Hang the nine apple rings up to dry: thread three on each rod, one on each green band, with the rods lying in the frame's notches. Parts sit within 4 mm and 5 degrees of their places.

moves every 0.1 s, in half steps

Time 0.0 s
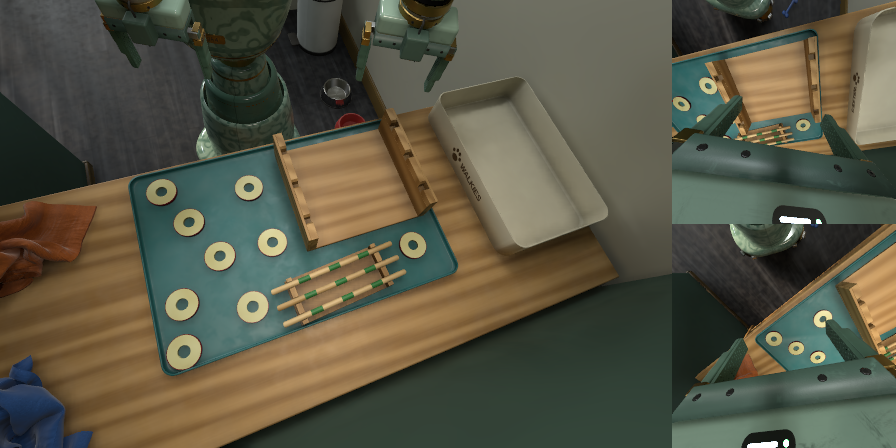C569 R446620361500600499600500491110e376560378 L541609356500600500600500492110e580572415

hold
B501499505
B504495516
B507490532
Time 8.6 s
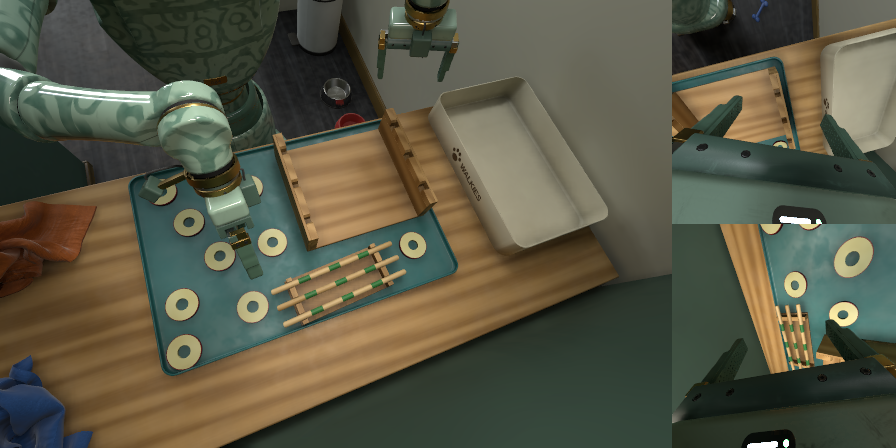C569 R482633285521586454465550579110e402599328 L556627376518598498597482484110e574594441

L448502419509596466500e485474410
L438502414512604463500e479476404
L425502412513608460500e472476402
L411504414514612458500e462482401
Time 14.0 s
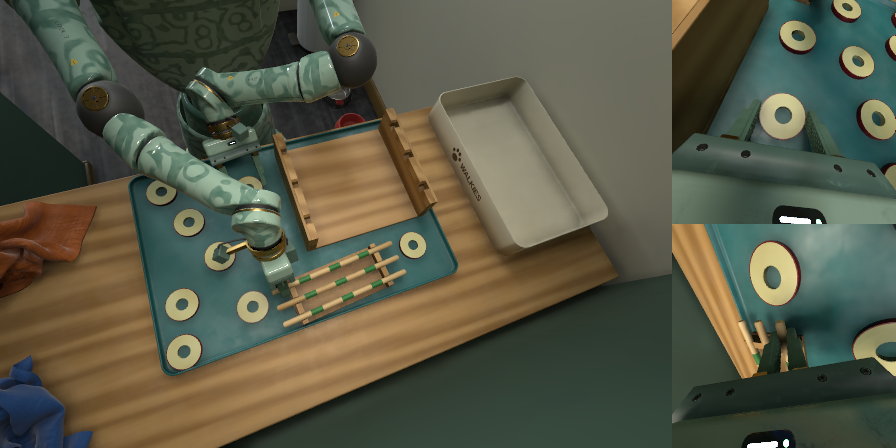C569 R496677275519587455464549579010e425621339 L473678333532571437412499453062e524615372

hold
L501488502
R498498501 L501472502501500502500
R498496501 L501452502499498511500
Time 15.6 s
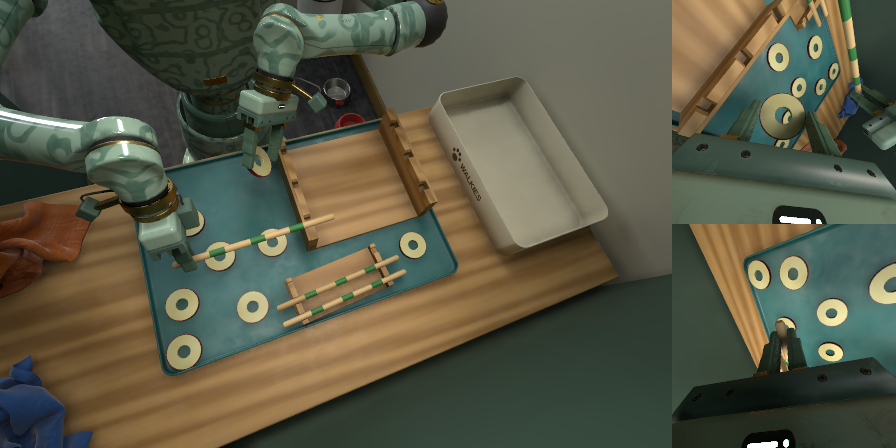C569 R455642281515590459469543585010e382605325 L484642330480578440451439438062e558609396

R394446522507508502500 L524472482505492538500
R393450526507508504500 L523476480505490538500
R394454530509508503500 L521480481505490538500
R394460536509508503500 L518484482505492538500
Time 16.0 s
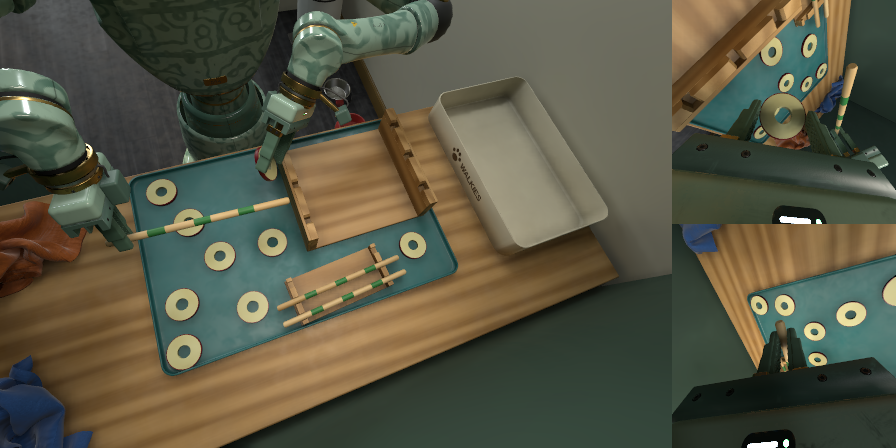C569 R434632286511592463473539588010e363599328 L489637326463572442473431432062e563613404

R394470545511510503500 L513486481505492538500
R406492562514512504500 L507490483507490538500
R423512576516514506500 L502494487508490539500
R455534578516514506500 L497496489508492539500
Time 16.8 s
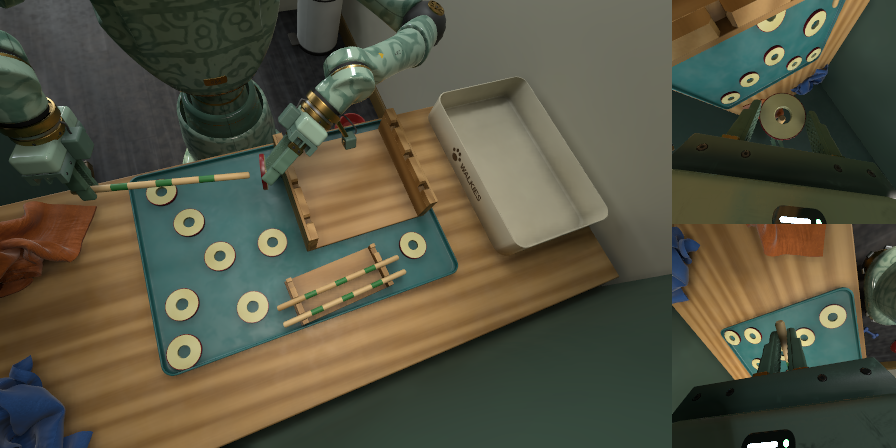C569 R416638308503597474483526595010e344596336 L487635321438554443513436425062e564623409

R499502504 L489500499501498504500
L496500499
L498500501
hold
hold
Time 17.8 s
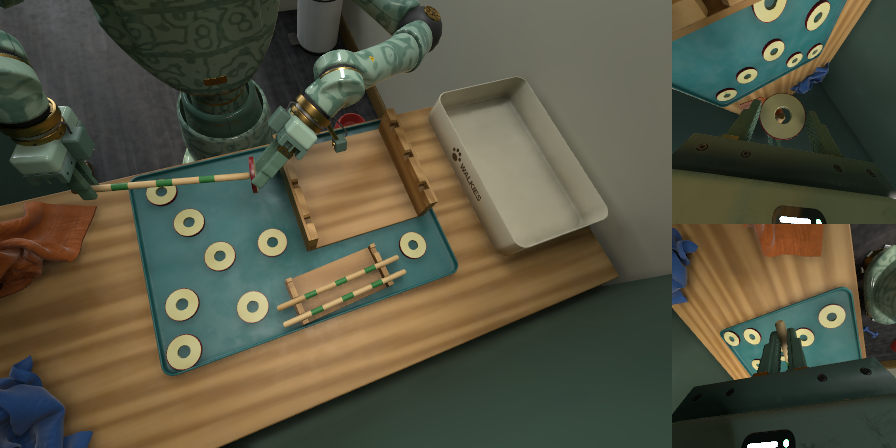C569 R416638308503597475484525595010e344596336 L482636319438554443514436424062e562623404

L428498489498500501500
L412496487
L403498483
L401498482
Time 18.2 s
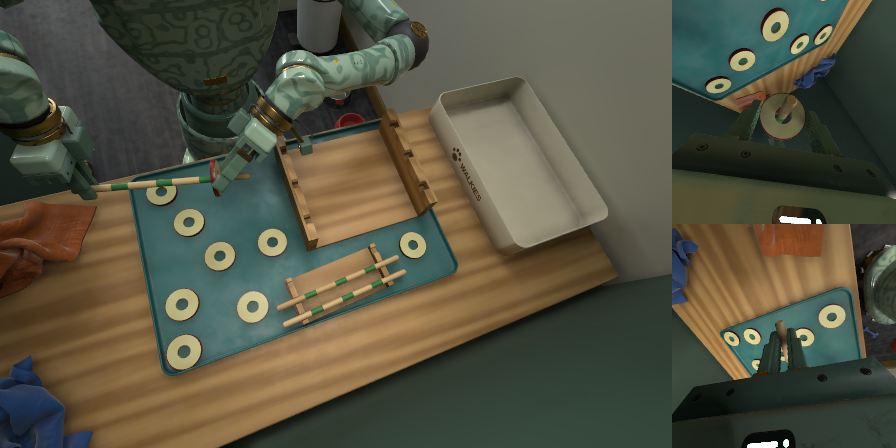C569 R416638308503597475484525595010e344596336 L465636316438554443514436425062e553624393

L399500483
L399498485
L404498485
L412498485
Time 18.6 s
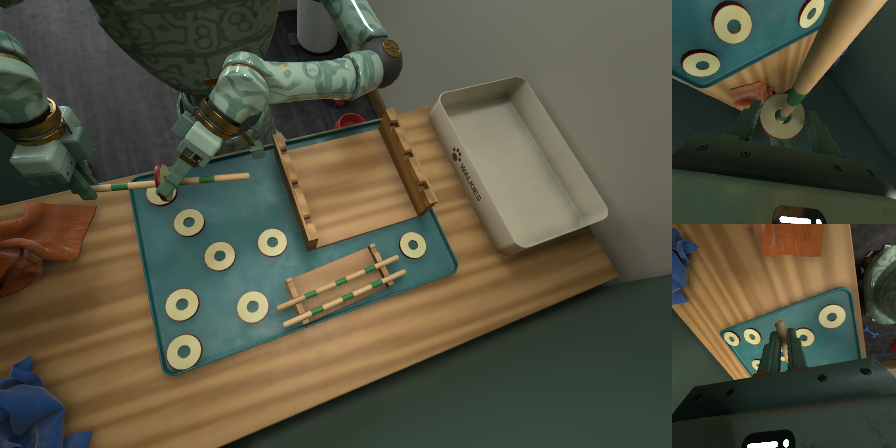C569 R416638308503597475484525595010e344596336 L444636312438554443514436425062e538624381

L425500487
L441500491
L461502495
L476502497
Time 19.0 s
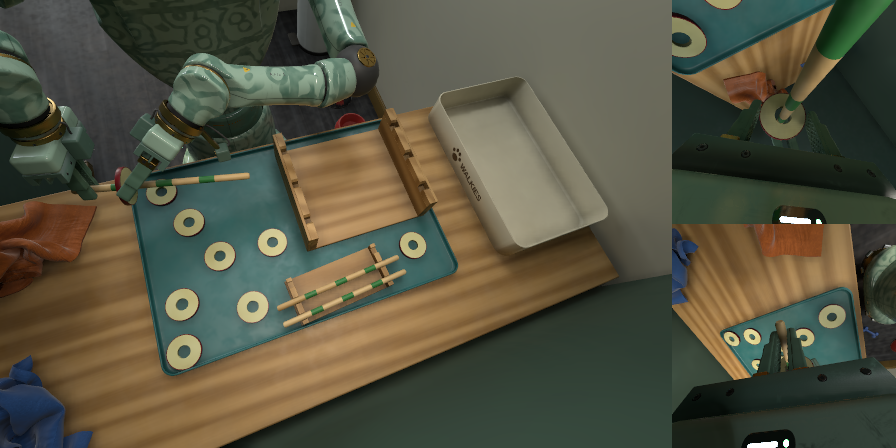C569 R416638308503597475484525595010e344596336 L431636310438554443514436424062e527624375

L489502499
hold
hold
hold
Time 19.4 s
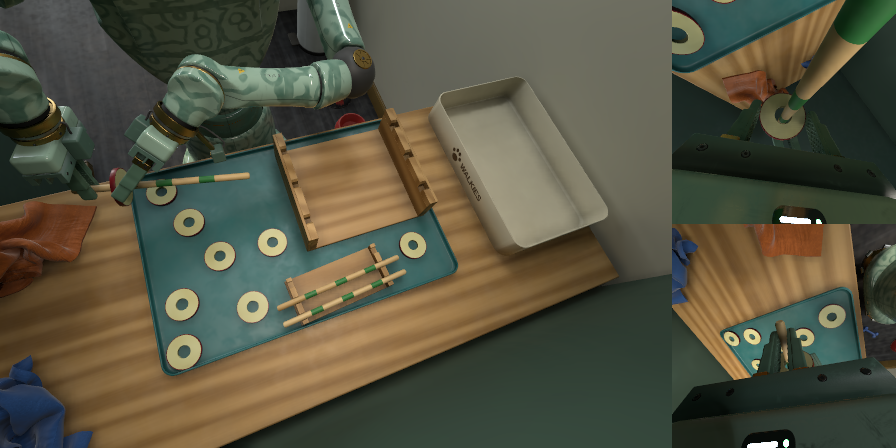C569 R416638308503597475484525595010e344596336 L429637310438554443514436425062e526625374

L500500500500500500518
hold
hold
L499498502
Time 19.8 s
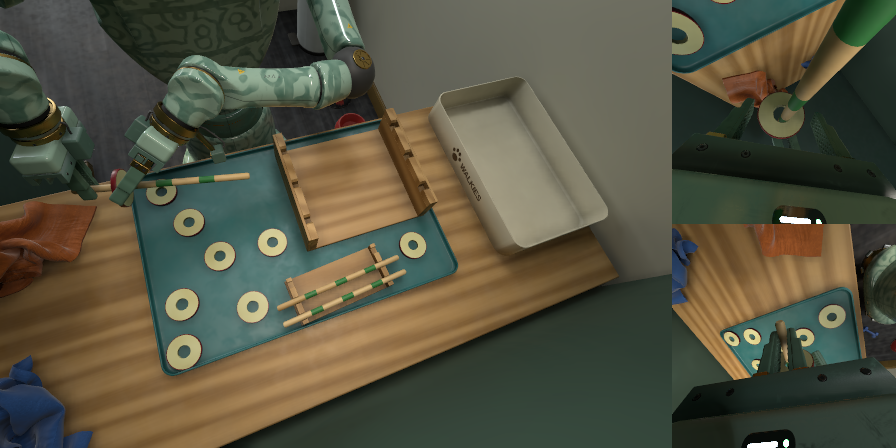C569 R416638308503597475484525595010e344596336 L429637310438554443514436425080e526625374

L504494507
L513486515
L523478527496504495500
L529472541492510488500
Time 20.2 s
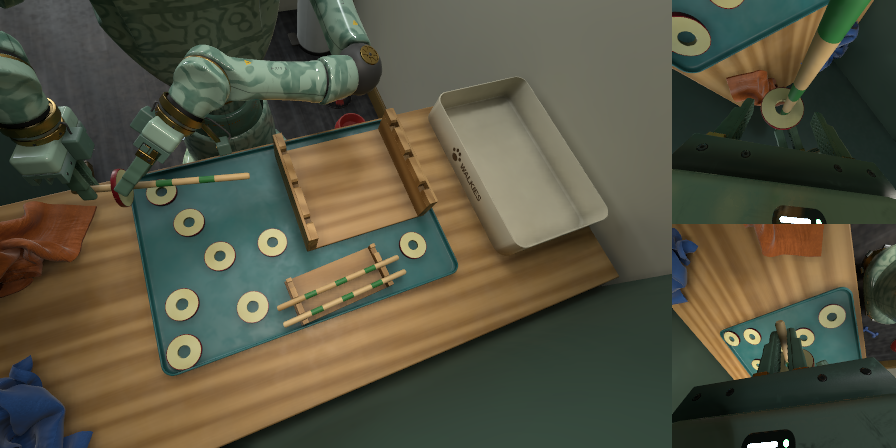C569 R416638308503597475484525595010e344596336 L432633314438554443511434426080e529623375

L527472548488516481500
L521480548486520475500
L511492543485522471500
L504500541484524469500
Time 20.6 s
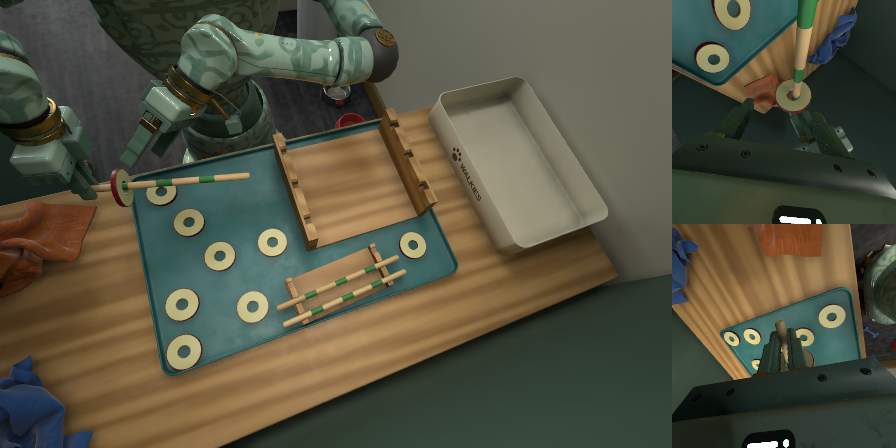C569 R416638308503597475484525595010e344596336 L436630323441559445488426433080e535616377

L497506539484524469500
L496514535484522469500
L491522532486520469500
L489528526486520469500
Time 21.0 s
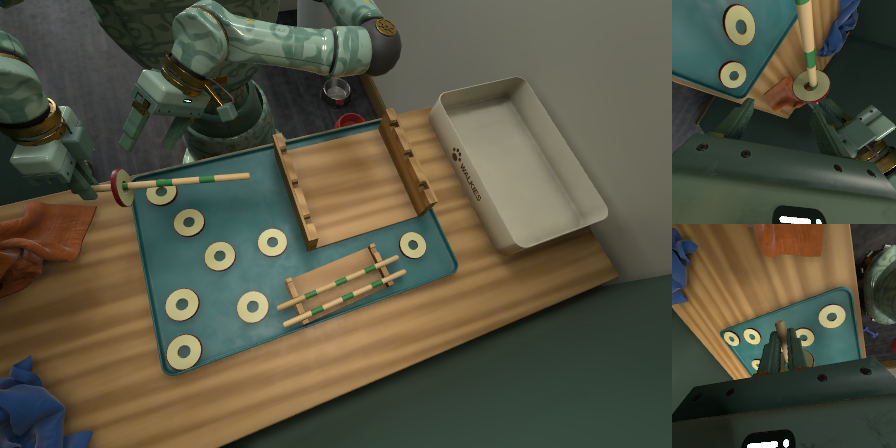C569 R416638308503597475484525595010e344596336 L435634330446566447462425446080e534611376

L487536521484520469500
L486540517484520469500
L485544511484520469500
L485548507486520469500
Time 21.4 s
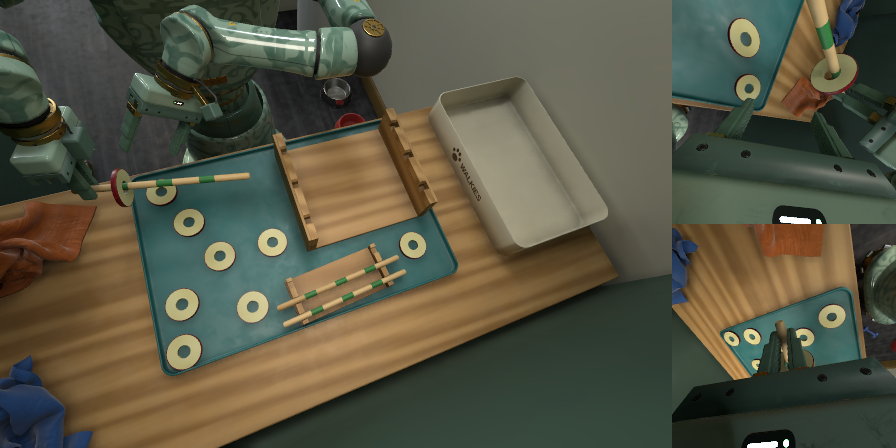C569 R416638308503597475484525595010e344596336 L432643333454571447438431462080e530610374

L484550503486520469500
L485552498484518467500
L486552494484518467500
L487550491484518467500
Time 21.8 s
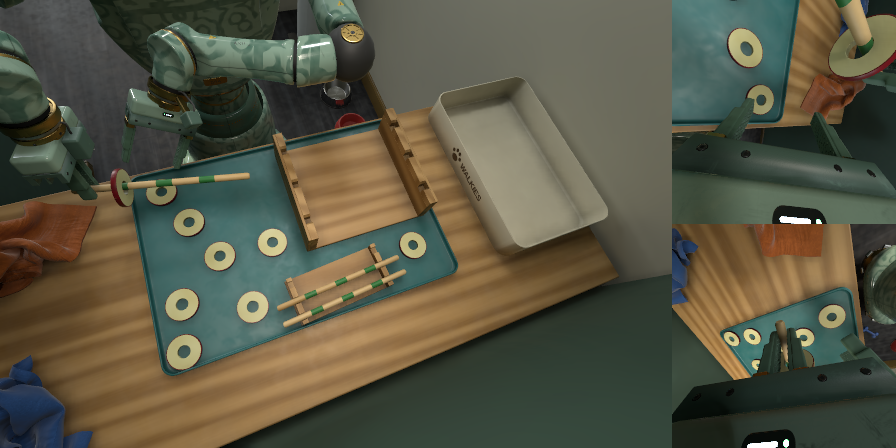C569 R416638308503597475484525595010e344596336 L429654332464574444419445479080e522610371

L488548489486518467500
L488546489486518467500
L490544488484518467500
L491540490484518469500
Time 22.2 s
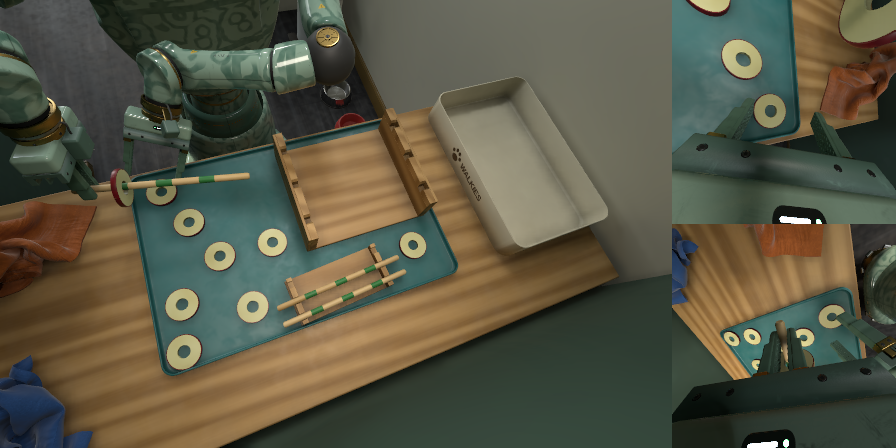C569 R416638308503597475484525595010e344596336 L426664329474575439407464496080e513611368

L493534490484518467500
L495530491484516467500
L494526494484516469500
L496522495484516469500
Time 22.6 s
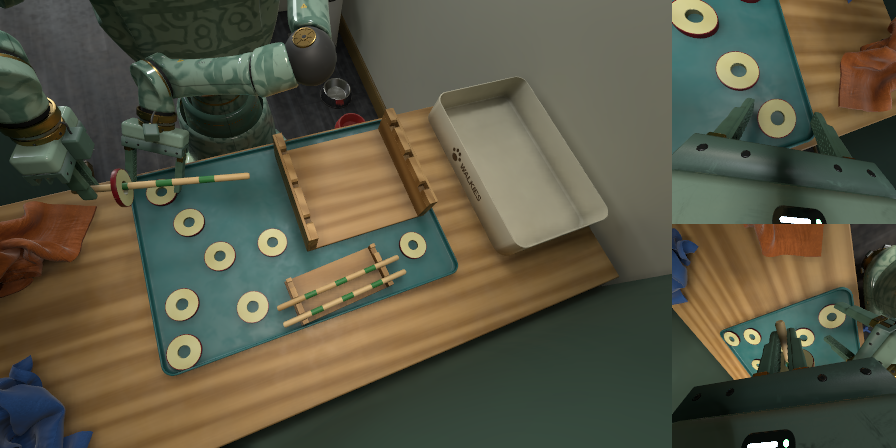C569 R416638308503597475484525595010e344596336 L425670328483573434401487511080e505611367

L497516497488514474500
L499514498493508483500
L498512501495504491500
hold
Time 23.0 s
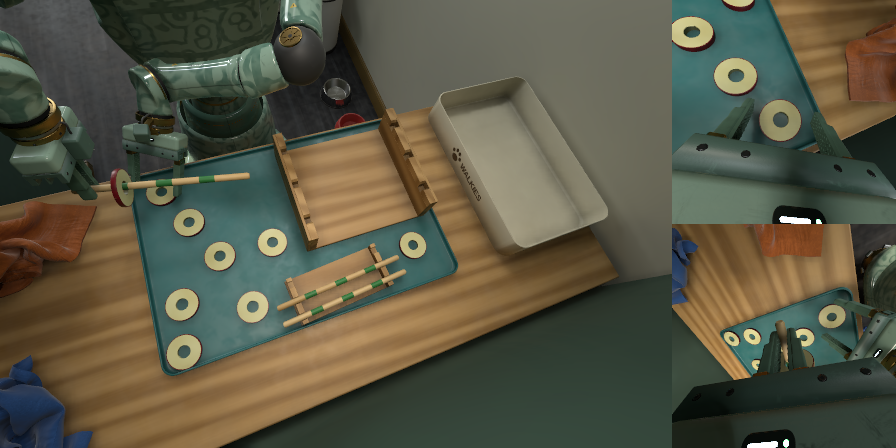C569 R416638308503597475484525595010e344596336 L424673327488571430401499517080e500611367

hold
hold
L502508499
L502520499
L500522500
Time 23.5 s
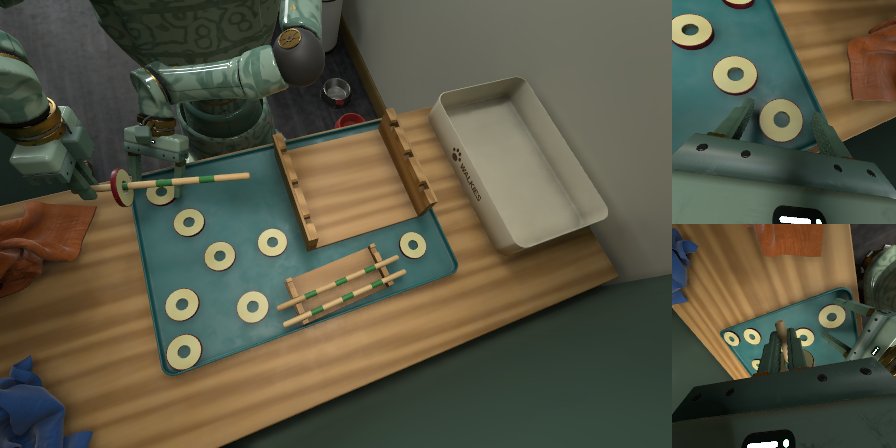C569 R416638308503597475484525595010e344596336 L425675327488570430401499517080e500612367

L499518502502500501500
hold
L502502501500500500500
hold
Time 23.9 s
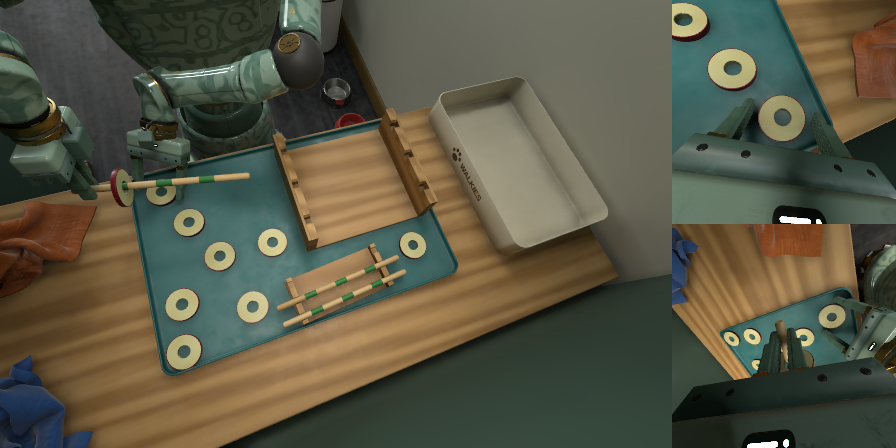C569 R416638308503597475484525595010e344596336 L424678327487571431401499517080e500614367

L500500500500500500494
hold
hold
hold
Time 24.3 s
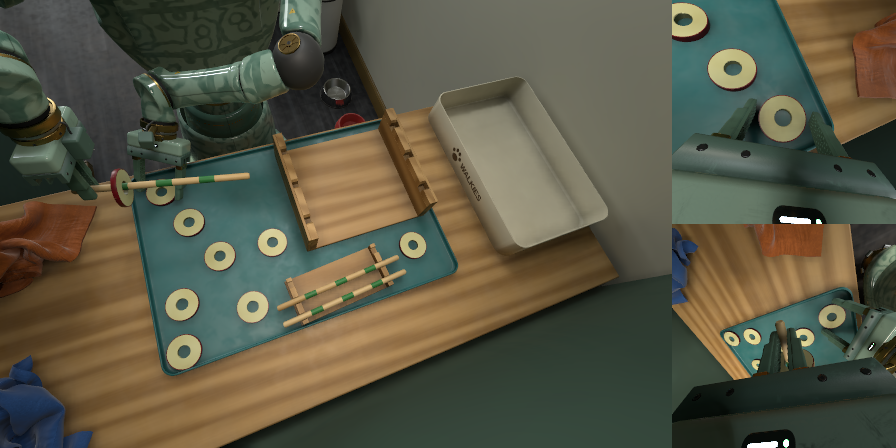C569 R416638308503597475484525595010e344596336 L424678327487571431401499517074e500614367

L501500502500500500487
hold
hold
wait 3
L502490501501498502500
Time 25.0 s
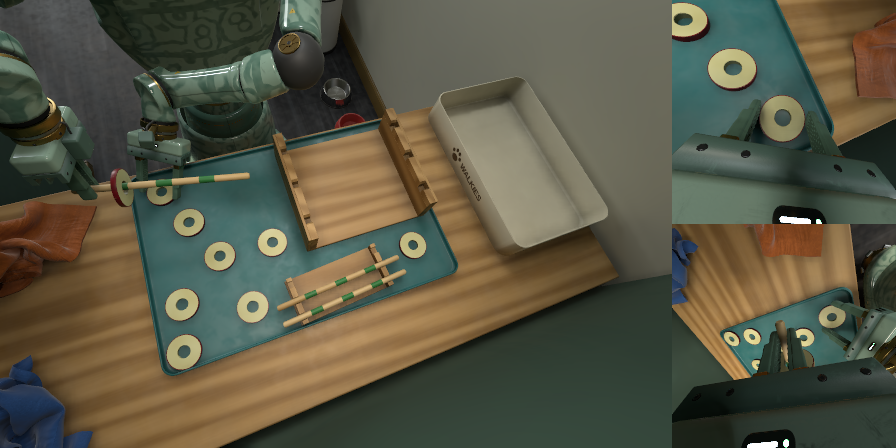C569 R416638308503597475484525595010e344596336 L424678327487571431401499517063e500614367

L506480505502496506500
L511474509505490515500
L519472513509484524500
L526470517513482529500
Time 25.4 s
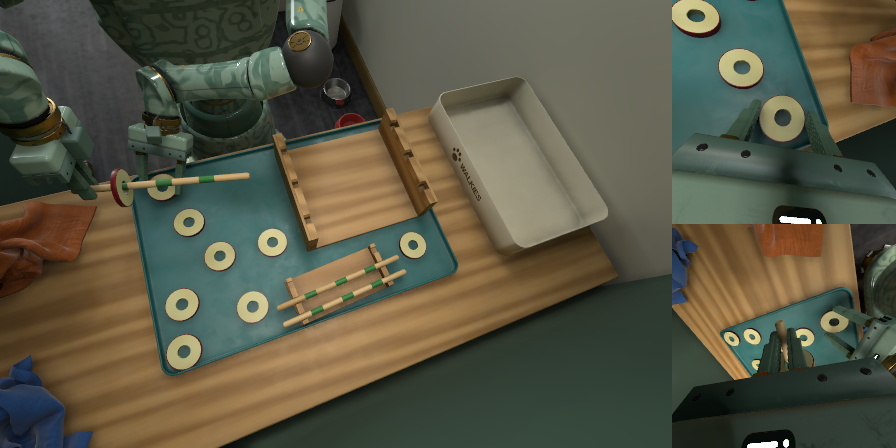C569 R415638308503597475484525595010e344596336 L427674328485572433401488510063e505612367

L533468519514480531500
L542464523514480531500
L550462527514478531500
L556458527514478531500
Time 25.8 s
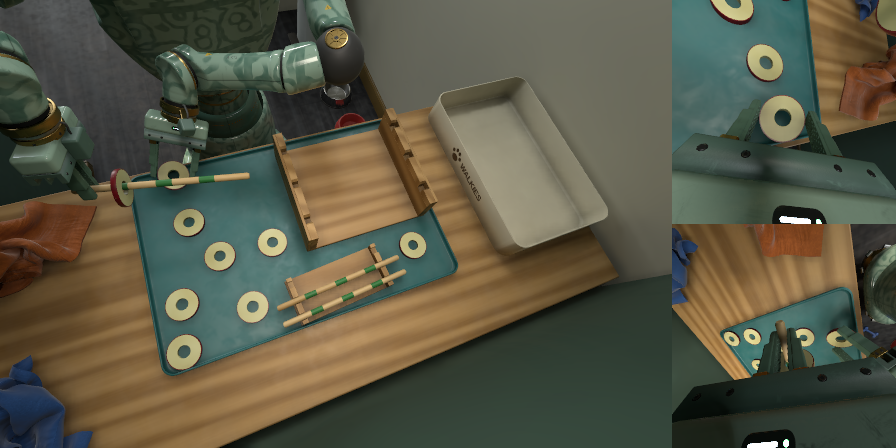C569 R416638308503597475484525595010e344596336 L436666333477575437406466493063e520611370

L563456527514480531500
L569454527514480531500
L574452524514480531500
L575454519513480529500
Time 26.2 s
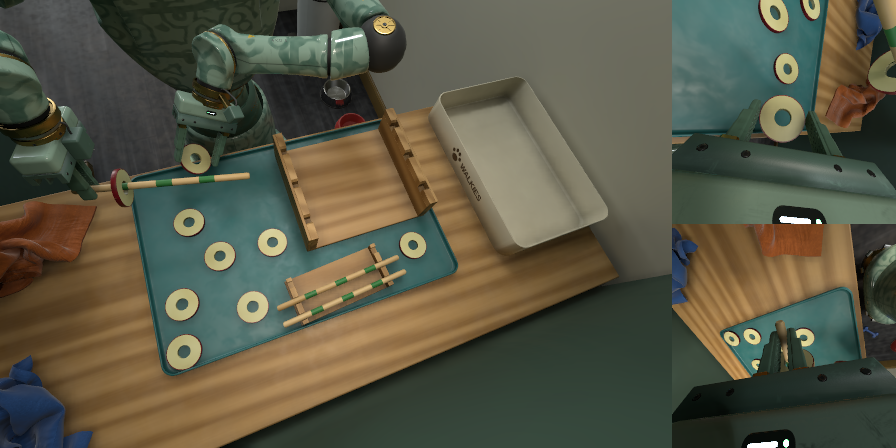C569 R416638308503597475484525595010e344596336 L450657338469574441419447476063e539609379

L578454516513480529500
L581454511516480531500
L581454505516480531500
L576458496514480531500
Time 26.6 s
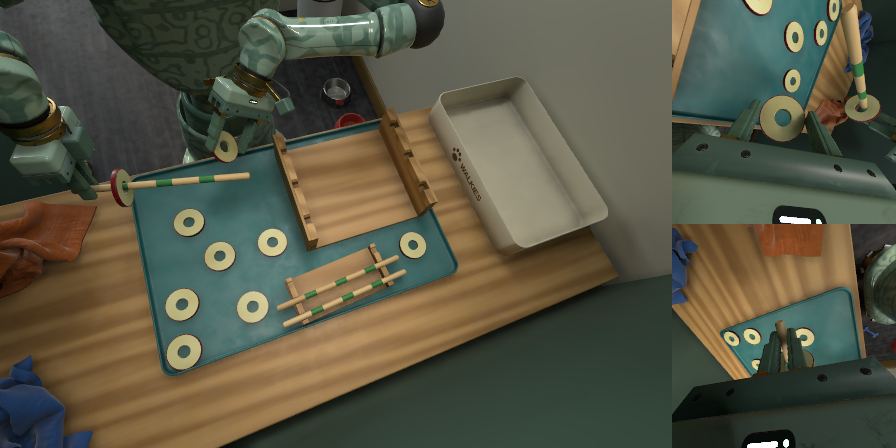C569 R416638308503597475484525595010e344596336 L467647340461573444437434459063e557607395

L572462491514480531500
L568466484514482531500
L564468476514482531500
L556474471514480531500
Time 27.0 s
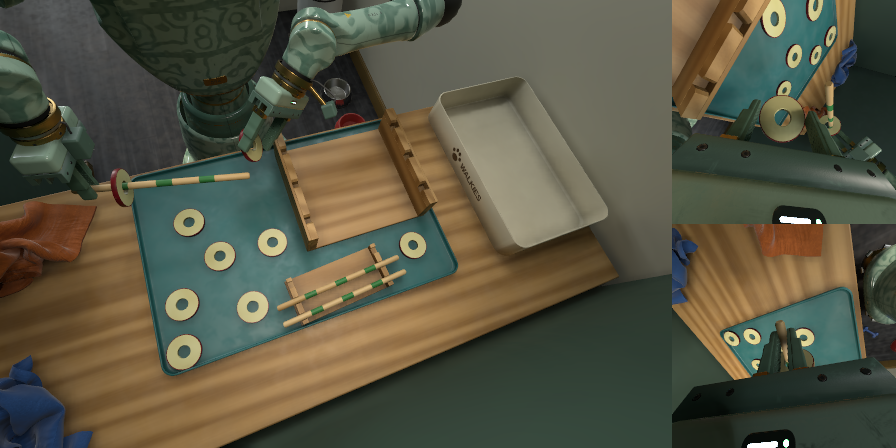C569 R416638308503597475484525595010e344596336 L482640336452569445460427444063e567607409

L548478467514480531500
L537484464514480531500
L527486465514480533500
L517490466514480533500
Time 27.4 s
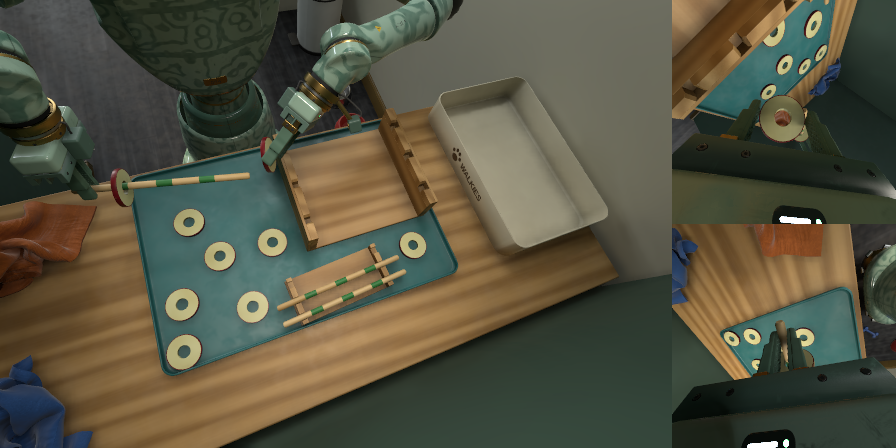C569 R416638308503597475484525595010e344596336 L490636329445562445486428432063e568609413

L509494466514482531500
L495498468513484529500
L486498473510484526500
L478498482505490517500
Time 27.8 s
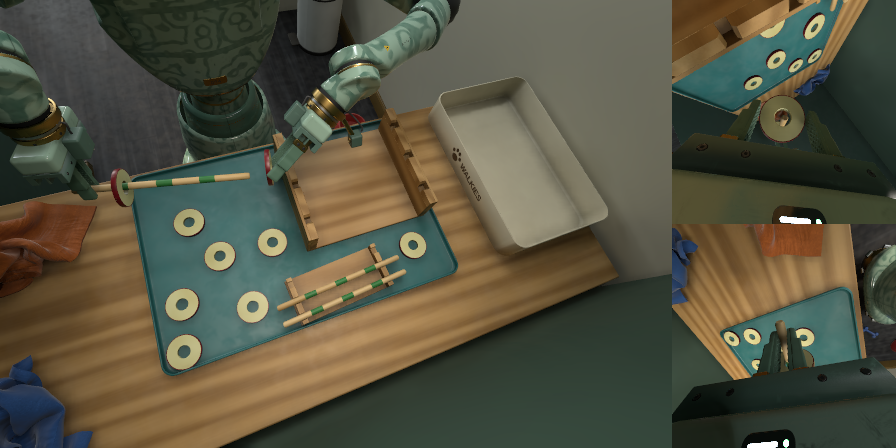C569 R416638308503597475484525595010e344596336 L490635322439555443510434425063e567612411

L474498491502496508500
L482498497
hold
hold
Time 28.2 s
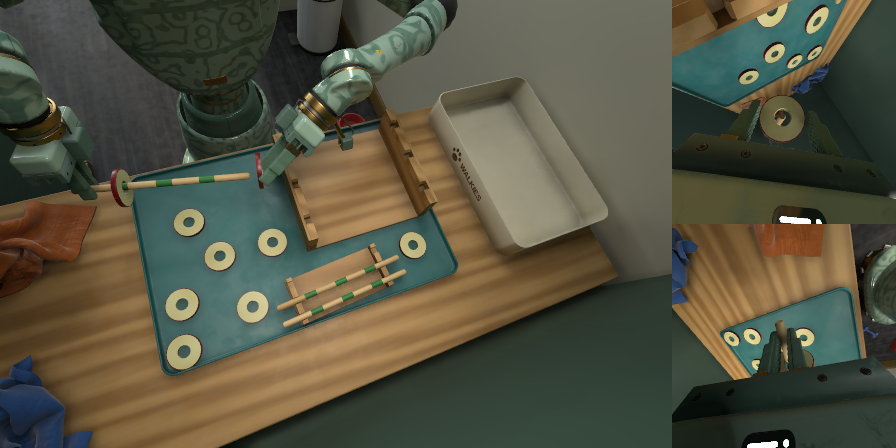C569 R416638308503597475484525595010e344596336 L486635321438554443514436425063e566613409

L492502494
L481506487
L468504485
L455500489
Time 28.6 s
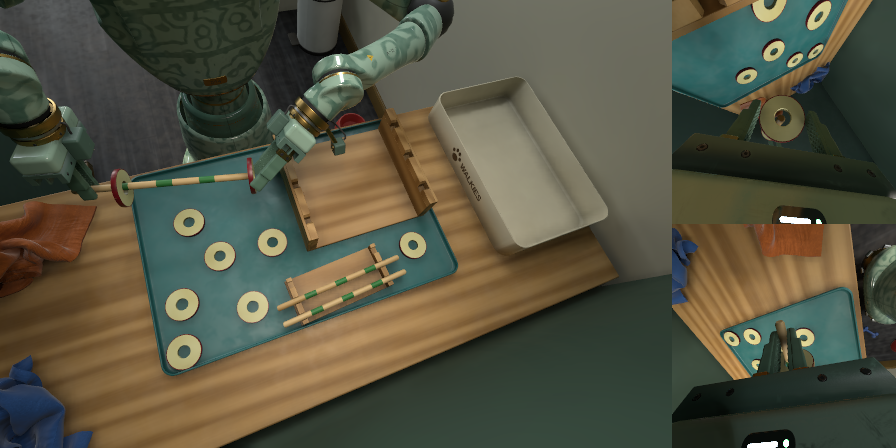C569 R416638308503597475484525595010e344596336 L482636318438554443514436425063e564613405

L438498489
L424498490
L417498488
L414500486
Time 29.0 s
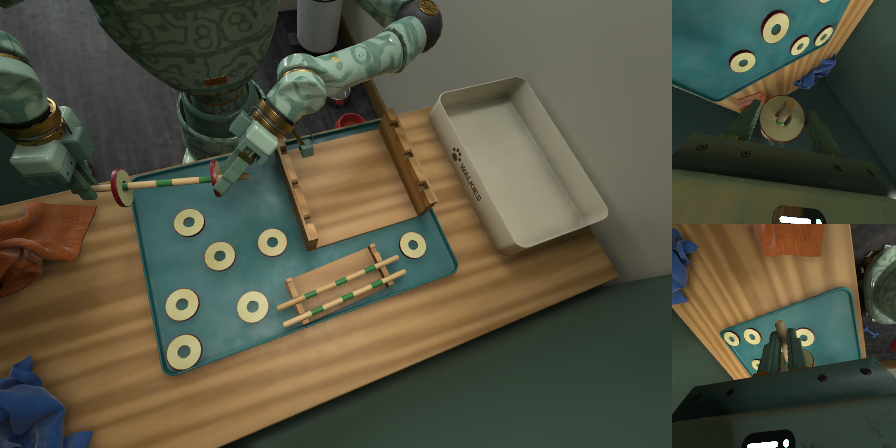C569 R416638308503597475484525595010e344596336 L468636316438554443514436425063e557613395

L418500485e450496444
L423500488e452496452
L434498491
L450500492
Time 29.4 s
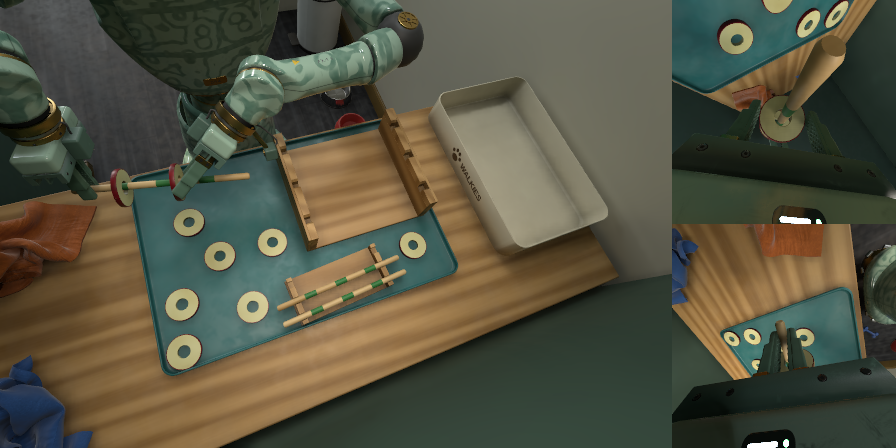C569 R416638308503597475484525595010e344596336 L450636313438554443514436424063e546612384

L467502495
L479504498
hold
L496500501
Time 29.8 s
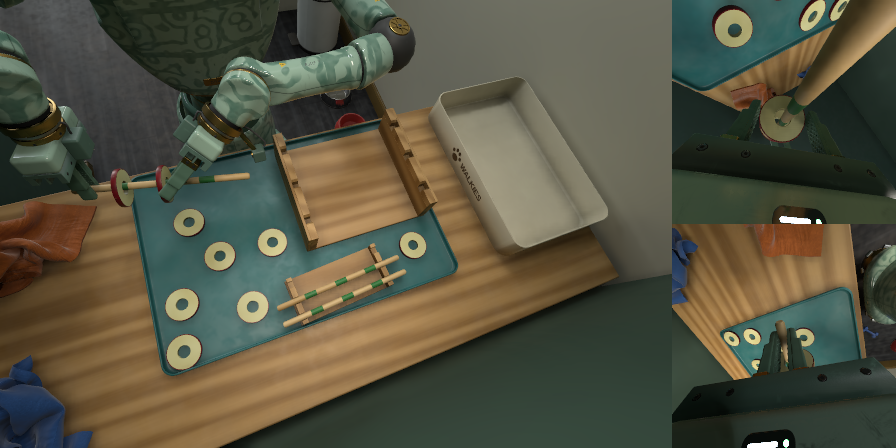C569 R416638308503597475484525595010e344596336 L446637312438554443514436424063e542613381

hold
hold
L501498502500500500517
hold
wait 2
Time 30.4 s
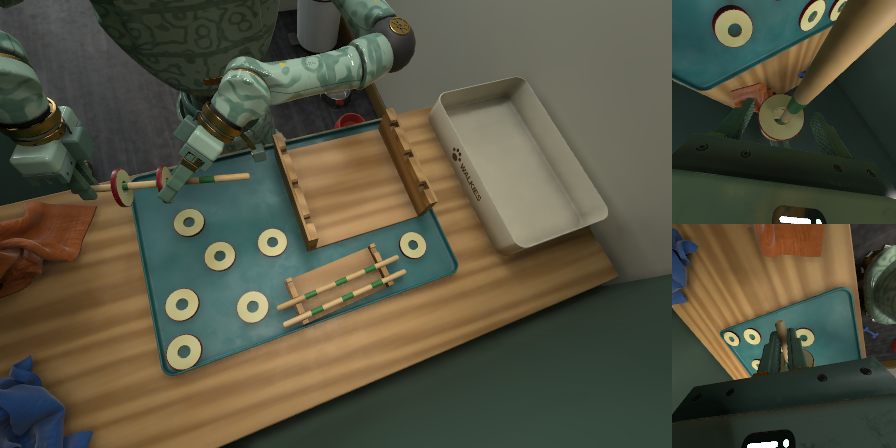C569 R416638308503597475484525595010e344596336 L446637312438554443514436424080e542613382

L504496505
L514490512
L529486518500498494500
L546486522506492484500
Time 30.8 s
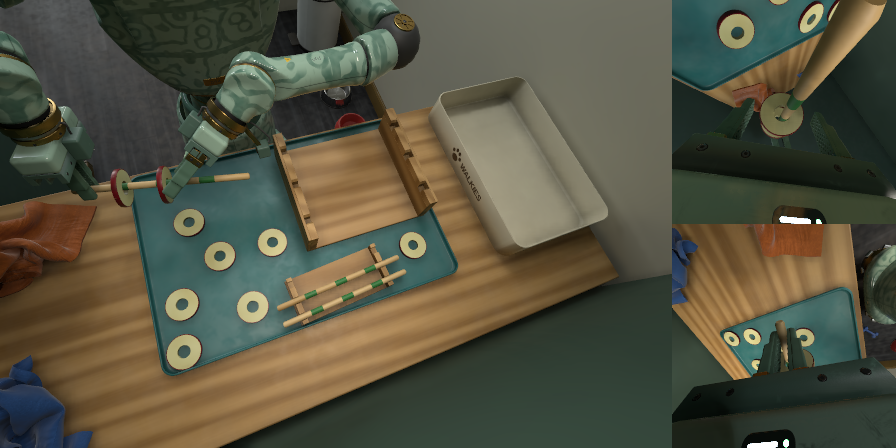C569 R416638308503597475484525595010e344596336 L449636314439555443514436425080e545611383

L560492517510488476500
L565498514512486469500
L572504510515484466500
L581508507517484466500
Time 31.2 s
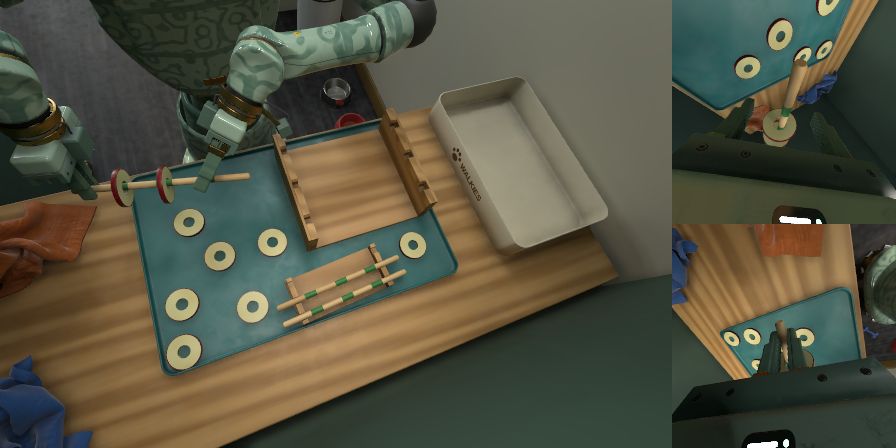C569 R416638308503597475484525595010e344596336 L463635317457570442508440421080e548600386

L593514503515486466500
L601518503515486466500
L606524499515488466500
L610526496515488468500
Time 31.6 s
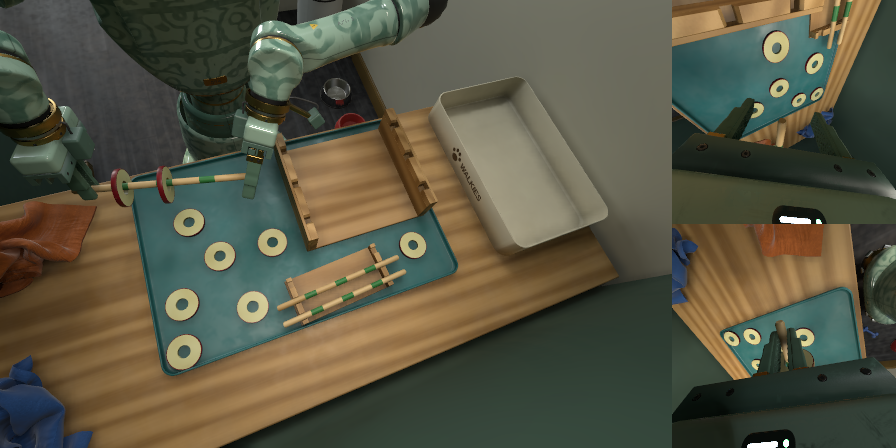C569 R416638308503597475484525595010e344596336 L483639317481583447502447415080e551594390

L613528495514488469500
L613528493514490471500
L612530491514492471500
L612532491514492471500
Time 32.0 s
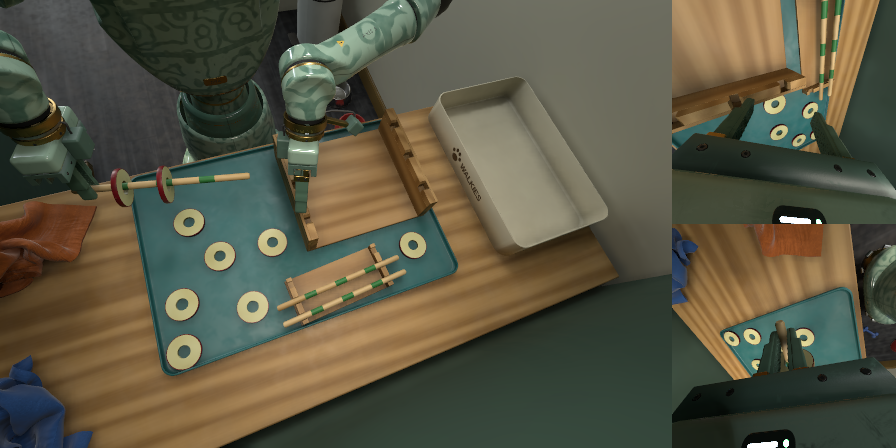C569 R416638308503597475484525595010e344596336 L507645315503590456498456410080e554593394

L612534489514492471500e503500503
L611534487515490473500
L609534486515492473500
L609536486514492471500
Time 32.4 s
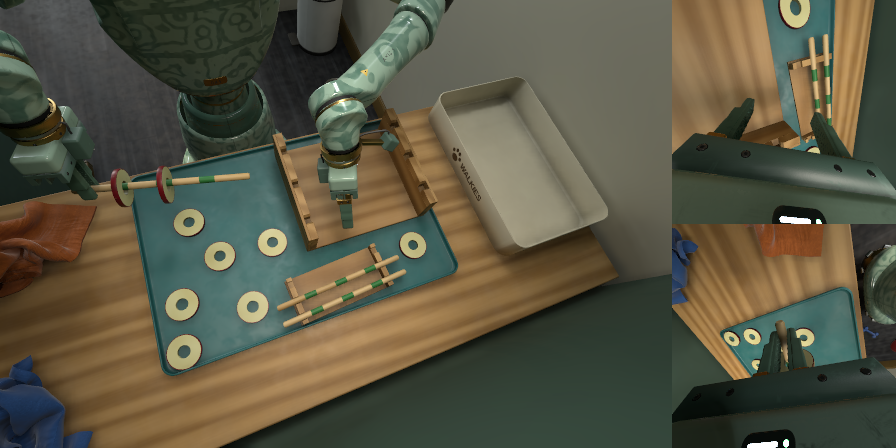C569 R416638308503597475484525595010e344596336 L530653312523591466496466406080e554594393

L606536485514492469500
L603536481515494468500
L597536483517494468500
L593534482517494468500
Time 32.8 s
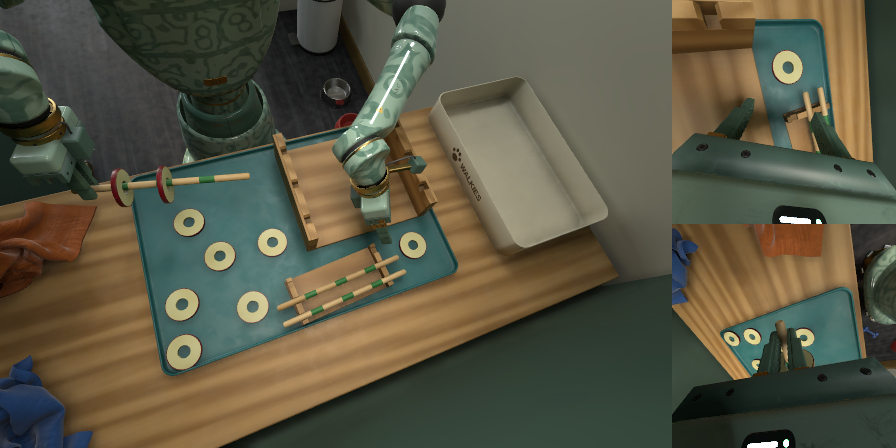C569 R416638308503597475484525595010e344596336 L552661309544587478494479402080e551599388

L582534481519494467500
L570532483519494467500
L558530485517496468500
L548530485517496472500
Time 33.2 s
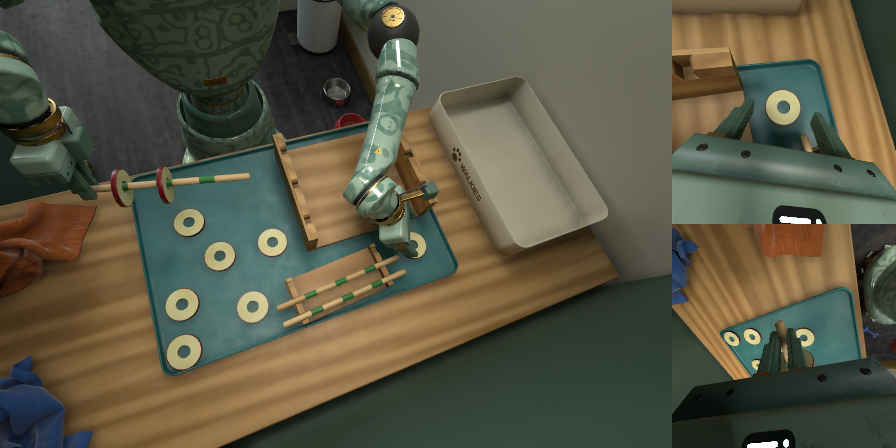C569 R416638308503597475484525595010e344596336 L567668305563577493495494400080e540608380

L533528490511498480500
L513524494
L503514497
L499506498
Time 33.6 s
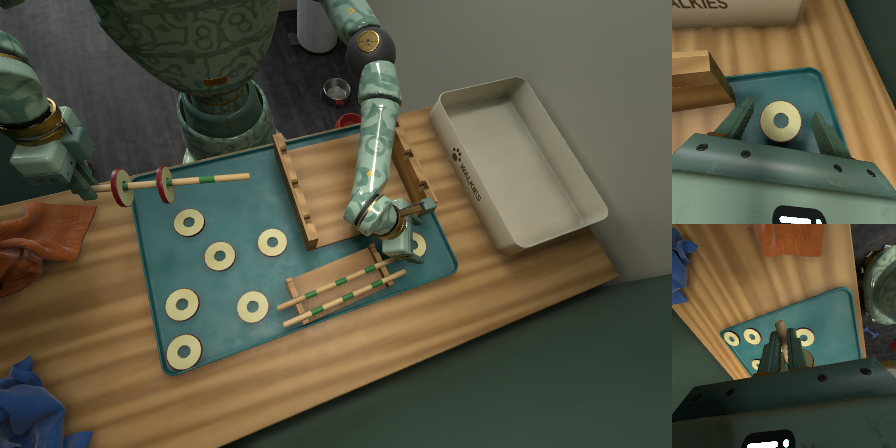C569 R416638308503597475484525595010e344596336 L572674304569572497496500400080e533614376

hold
hold
hold
L499512502
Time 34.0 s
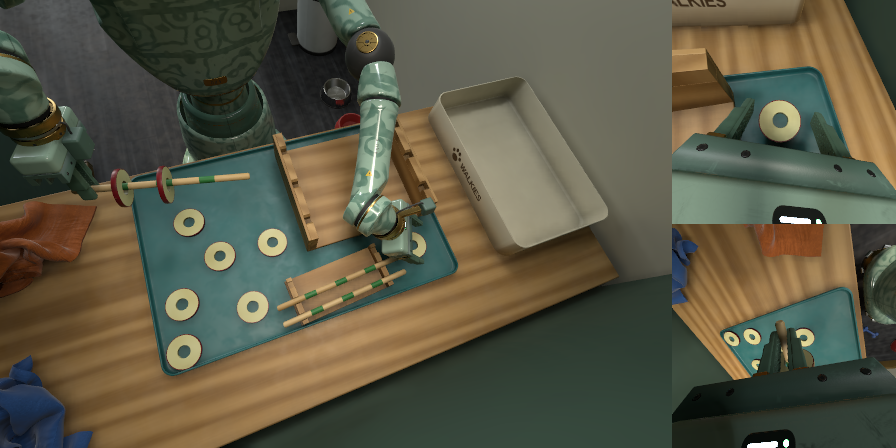C569 R416638308503597475484525595010e344596336 L572674304570572497496499400080e533615376

L499524502499500498500
L499526502
L498518501
hold
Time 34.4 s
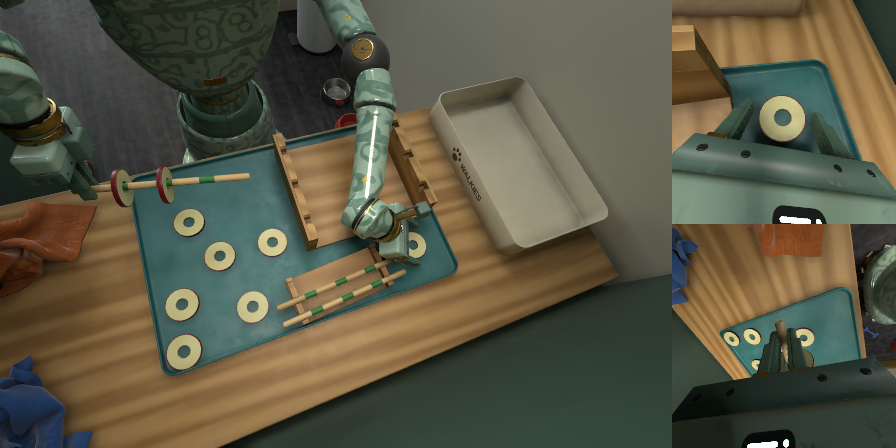C569 R416638308503597475484525595010e344596336 L572679304570571497496499400080e531618375

hold
hold
L500500500500500500494
hold
